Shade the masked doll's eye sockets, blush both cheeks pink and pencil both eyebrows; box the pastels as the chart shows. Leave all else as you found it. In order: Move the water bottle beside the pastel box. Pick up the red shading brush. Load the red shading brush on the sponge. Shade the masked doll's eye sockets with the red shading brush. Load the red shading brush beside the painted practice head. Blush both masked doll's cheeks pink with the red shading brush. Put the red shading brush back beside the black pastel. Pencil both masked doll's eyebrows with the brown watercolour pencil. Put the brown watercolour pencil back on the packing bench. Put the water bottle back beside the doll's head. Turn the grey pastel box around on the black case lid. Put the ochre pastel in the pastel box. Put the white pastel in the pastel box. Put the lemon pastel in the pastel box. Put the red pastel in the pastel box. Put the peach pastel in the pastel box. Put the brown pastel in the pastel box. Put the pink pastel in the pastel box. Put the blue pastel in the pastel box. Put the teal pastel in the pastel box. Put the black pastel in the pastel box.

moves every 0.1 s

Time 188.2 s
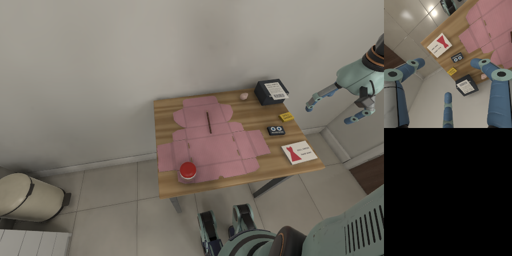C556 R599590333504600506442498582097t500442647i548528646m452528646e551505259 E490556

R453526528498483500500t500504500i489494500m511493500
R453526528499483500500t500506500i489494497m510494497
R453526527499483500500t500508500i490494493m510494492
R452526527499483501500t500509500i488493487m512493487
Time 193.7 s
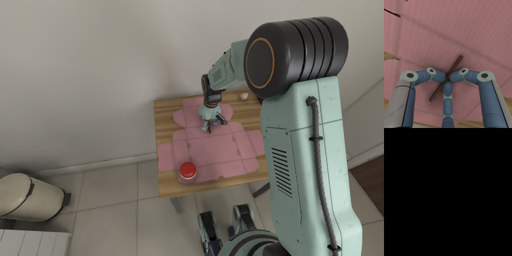C556 R519658365500600500400500492009t500487633i510506633m489506632e535535306 E490556

Rt500499500i495497500m504498500
Rm504497500
Ri496496500m504497500
Ri496497500m504497500
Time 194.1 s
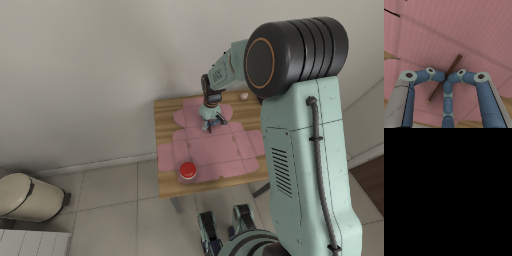C556 R519658365500600500400500492005t500485633i506504633m493504633e535535306 E490556

Rt500504498i496497497m504498497
Ri496497496m504498496
Rt500505498i495497496m505497496
Ri495497496
hold
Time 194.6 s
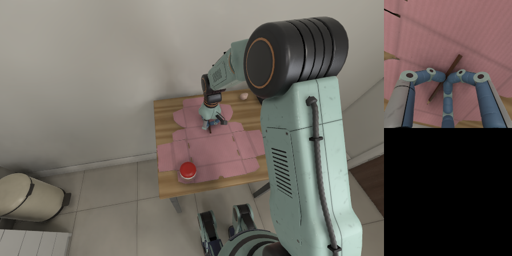C556 R519658365500600500400500492004t500486632i506504633m493504633e535535306 E490556

R500501500
hold
R500500500499500500500
R500499500497500500500
R500499501494500500500
R500498501491500499500
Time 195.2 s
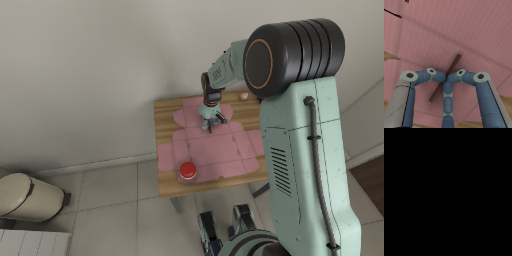C556 R519658365500600497400500492004t500486633i506504633m493504633e535536307 E490556

R500497502489500499500
R500498502487500499500
R500498502486500499500
R500498501486500499500
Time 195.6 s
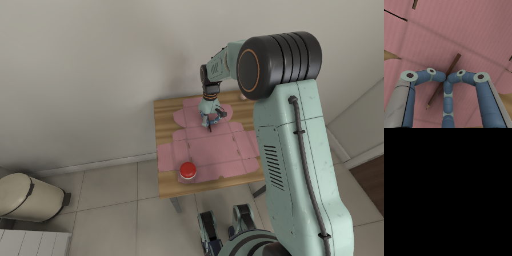C556 R519657365502597477400500492003t500486633i506504633m494504633e534543312 E490556

R500497501487500499500
R499498501488500499500t500505497i494495495m505497496
R499499501490500499500m506496495
R500499501493500499500t500506497i493495494
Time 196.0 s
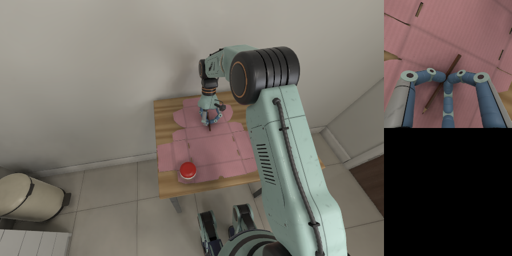C556 R519656365503592460400500492003t500486632i506505633m494504632e534553318 E490556

R500500500495500500500t500506496i492494493m507495494
R500500500
Rt500507496i491493492m509495493
hold
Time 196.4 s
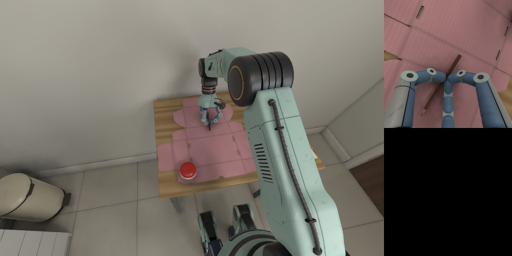C556 R519655365503590456400500492003t500487632i505505633m494504632e534555319 E490556

Rt500508495i490492491m510494492
hold
Rt500509494i489491489m511493490
hold
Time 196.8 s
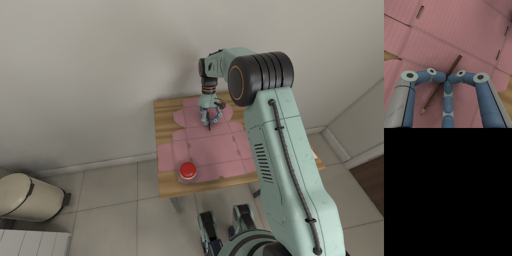C556 R519655365503590456400500492002t500487632i505505633m494504632e534555319 E490556

Rt500510494i488491488m513492489
R500497499
R500487499t500511494i487490487m514492488
R497475496501500500500t500511493i486489486m514491487
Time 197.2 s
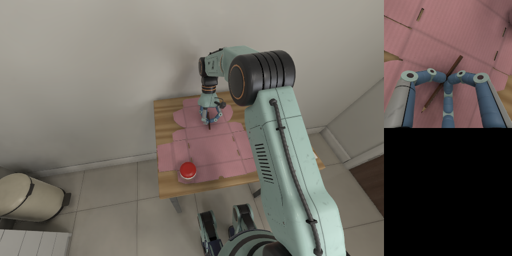C556 R519653364503590456400500492002t500487631i505505633m494505632e534554318 E490556

R492463487505501500500t500511493i486489485m515490486
R488454479508501500500i485489485
R486449474509501500500t500512492i484488484m516490485
R485448473509502500500
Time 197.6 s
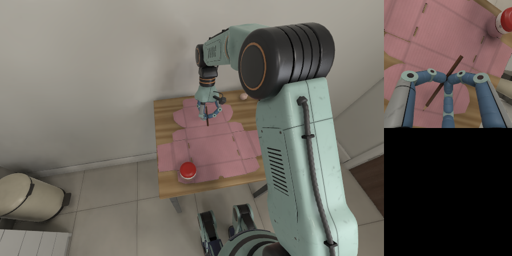C556 R514635357502594466400500494002t500488631i504505633m494505633e534534305 E490556

R485448473509502500500
R485448473509501500500
R486449473508501500500
R485448473508502500500
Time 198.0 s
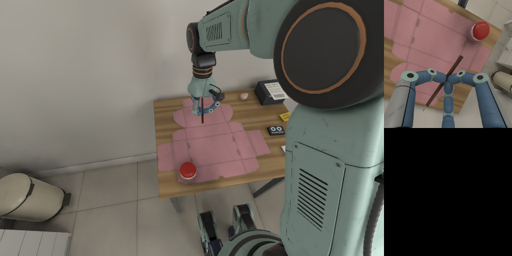C556 R507612345502598480400501496002t500488631i504505633m494505633e537517284 E490556

R485449473509502500500
R485449473509502500500
R486453475508502500500
R488461480507501500500
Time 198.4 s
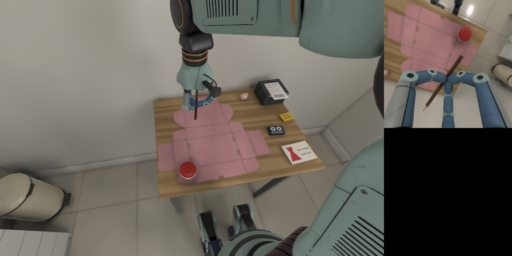C556 R501591334501600494400501500002t500488631i504505633m494505633e543507266 E490556

R492472485504501500500
R495482491502501501500
R498492497501500500500
R499498499
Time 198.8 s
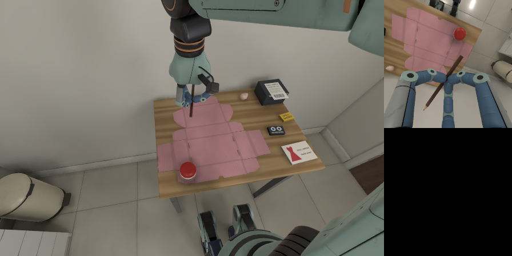C556 R499582330501600499400501500002t500488631i504505633m494505633e546505260 E490556

hold
hold
hold
B498502502
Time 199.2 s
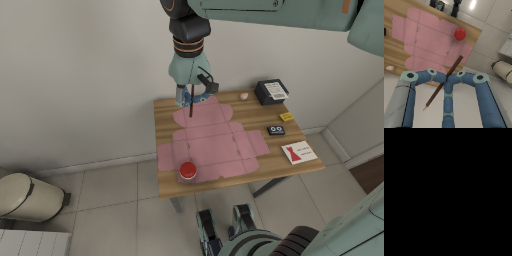C556 R499582330501600499400501500002t500488631i504505633m494505633e546506260 E490556

B496505506
B493508510
B490511514
B487514517
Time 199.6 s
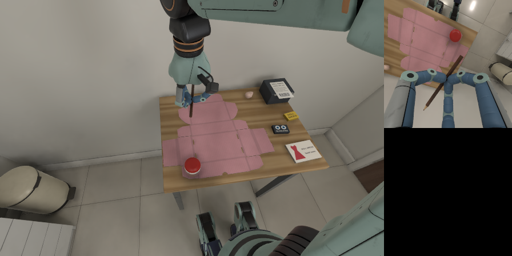C556 R499582330501600499400501500002t500488631i504505633m494505633e546506260 E490556

B484517520
B481519524
B479522528
B477524531
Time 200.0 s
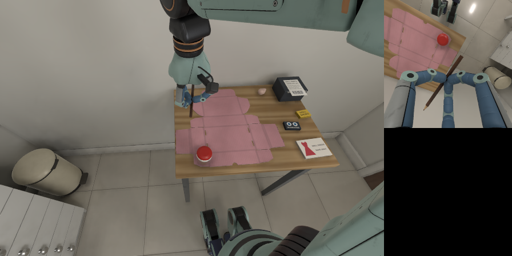C556 R499582330501600499400501500002t500488631i504505633m494505633e547506261 E490556

B475526533
B473528535
B471530538
B469531540
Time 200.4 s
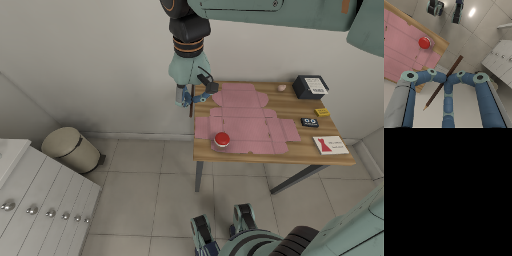C556 R499582330501600499400501500002t500488631i504505633m494505633e547505262 E490556

B468533542
B466535545
B465536546
B463537547
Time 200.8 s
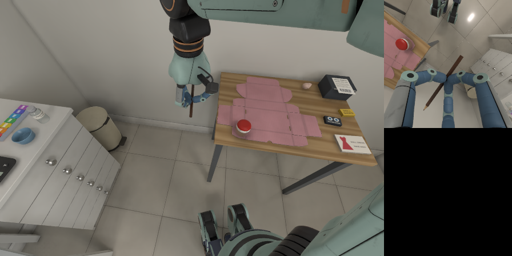C556 R499582330501600499400501500002t500488631i504505633m494505633e548506262 E490556

B462538548
B462538549
B463538549
B462538549
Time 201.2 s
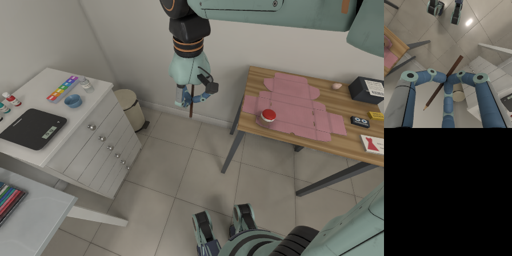C556 R499582330501600499400501500002t500488631i504505633m494505633e548506262 E490556

B463538548
B463538548
B464536546
B465535545
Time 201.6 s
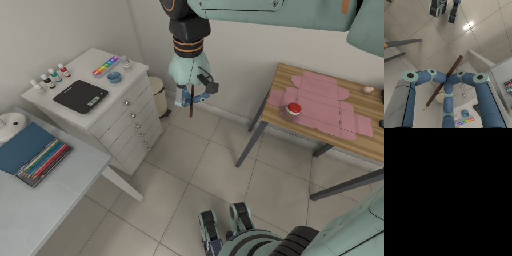C556 R499582330501600499400501500002t500488631i504505633m494505633e548505262 E490556

B466534544
B467533543
B468533541
B471531539
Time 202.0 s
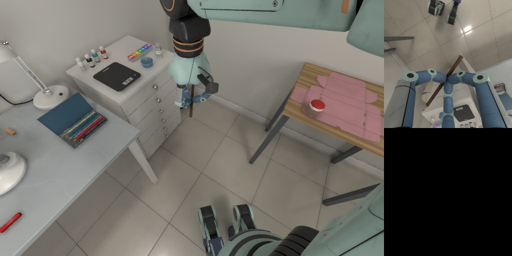C556 R499582330501600499400501500002t500488631i504505633m494505633e547505262 E490556

B473528536
B474527534
B476525531
B479522528
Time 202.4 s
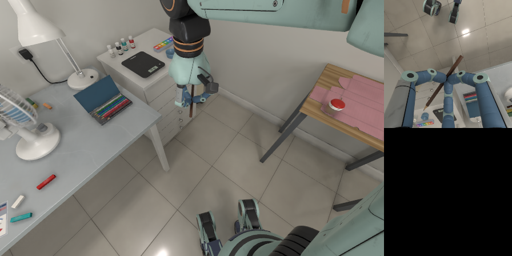C556 R499582330501600499400501500002t500488631i504505633m494505633e547505262 E490556

B482519524
R502500502500500501500 B484517522
B487514518
B489512514
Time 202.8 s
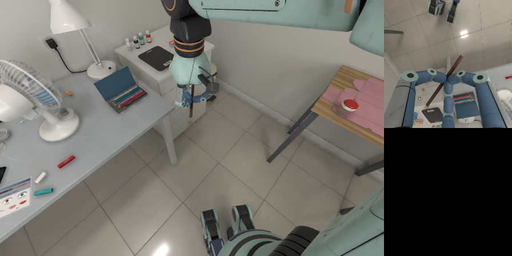C556 R499582330501600499400501500002t500488631i504505633m494505633e546505260 E490556

B492509510
B495505506
B498502503
B500501501
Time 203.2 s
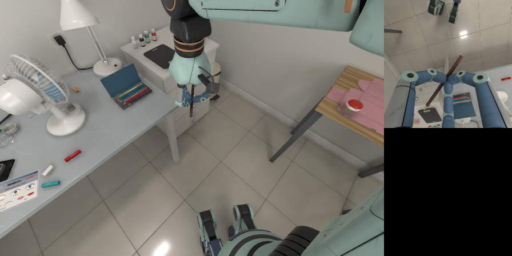C556 R499582330501600499400501500002t500488631i504505633m494505633e546505260 E490556

B501502501
B502505502
B502507504
B503509505
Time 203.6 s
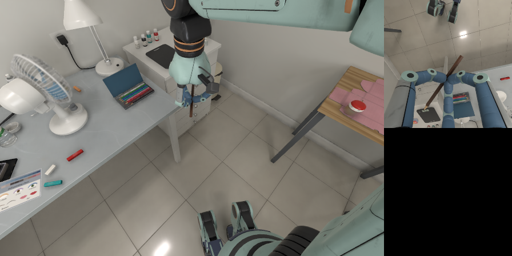C556 R499582330501600499400501500002t500488631i504505633m494505633e546505259 E490556

B504510505
B504512506
B505514507
B506517508
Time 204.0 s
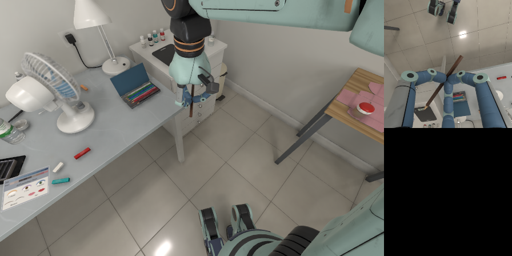C556 R499582330501600499400501500002t500488631i504505633m494505633e547505260 E490556

B507519509
B507520510
B508521511
B508523511
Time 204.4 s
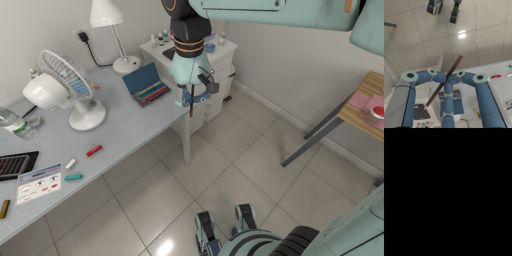C556 R499582330501600499400501500002t500488631i504505633m494505633e546505260 E490556

R500500500 B509525512
B509527513
B510528514
B510529514
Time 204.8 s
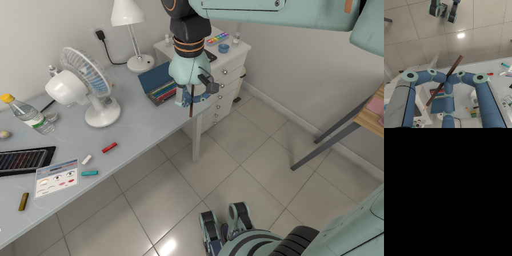C556 R499582330501600499400501500002t500488631i504505633m494505633e547505259 E490556

B511531515
B512532516
B512533516
B512535517
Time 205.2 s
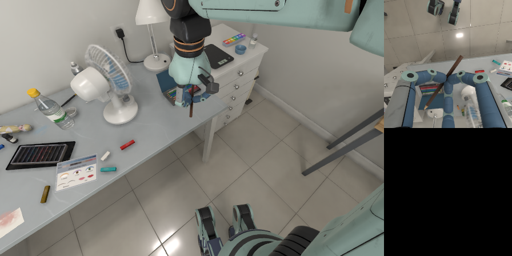C556 R499582330501600499400501500002t500488631i504505633m494505633e548505259 E490556

B512536517
B513537518
B513537518
B513538519
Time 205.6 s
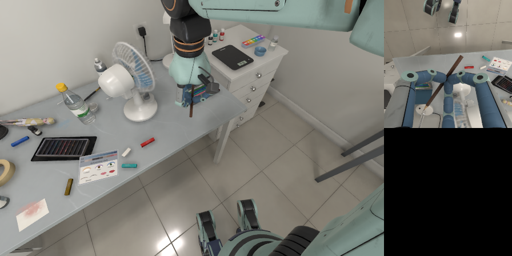C556 R499582330501600499400501500002t500488631i504505633m494505633e548505259 E490556

B514540520
B514540520
B514540519
B514541520
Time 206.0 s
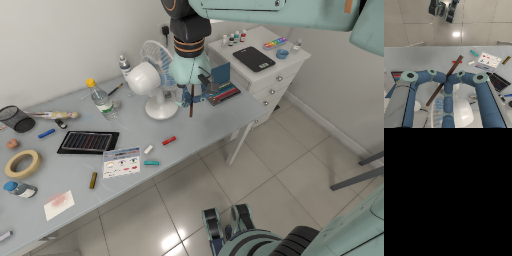C556 R499582330501600499400501500002t500488631i504505633m494505633e546505259 E490556

B514541520
B515541520
B515541520
B515542521
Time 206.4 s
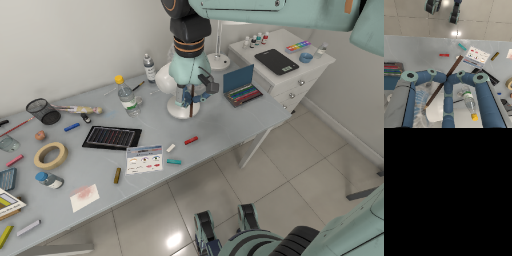C556 R499582330501600499400501500002t500488631i504505633m494505633e548505259 E490556

B514541520
Rm516489484 B514542520
B514541520
B514541520
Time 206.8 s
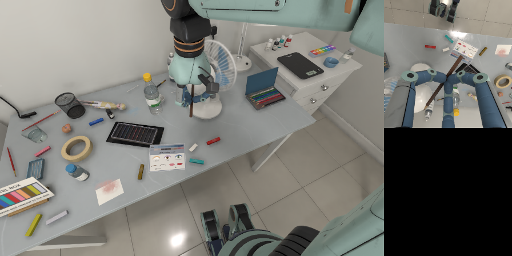C556 R499582330501600499400501500002t500488631i504505633m494505633e546505260 E490556

B514539519
B514538519
B514538519
B513538519
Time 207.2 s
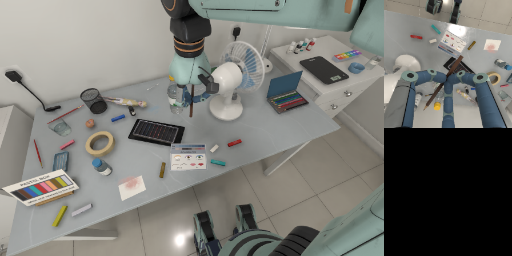C556 R499582330501600499400501500002t500488631i504505633m494505633e548505259 E490556

B512537518
B512536517
B512535517
B512534517
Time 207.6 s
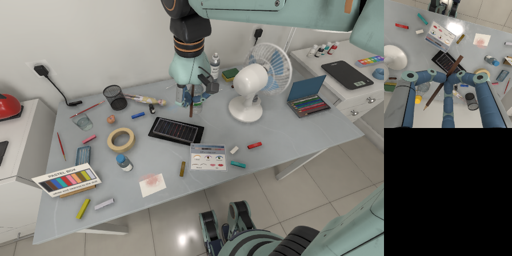C556 R499582330501600499400501500002t500488631i504505633m494505633e548505259 E490556

B512532516
B511530515
B510529514
B510528513
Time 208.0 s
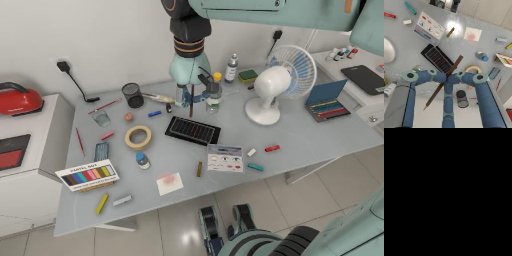C556 R499582330501600499400501500002t500488631i504505633m494505633e547505259 E490556

B510527513
B509525513
B508523512
B508522510
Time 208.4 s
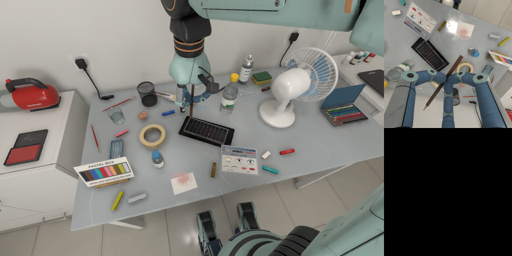C556 R499582330501600499400501500002t500488631i504505633m494505633e547505259 E490556

B507520509
B506518509
B506516508
B506515507
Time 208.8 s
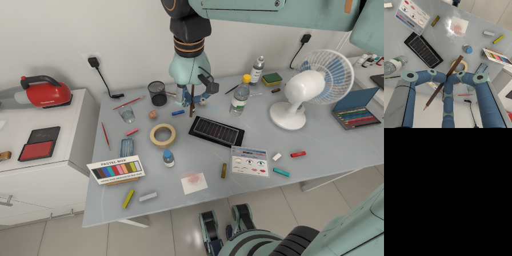C556 R499582330501600499400501500002t500488631i504505633m494505633e547505260 E490556

B505512506
B504510505
B503508504
B502507503
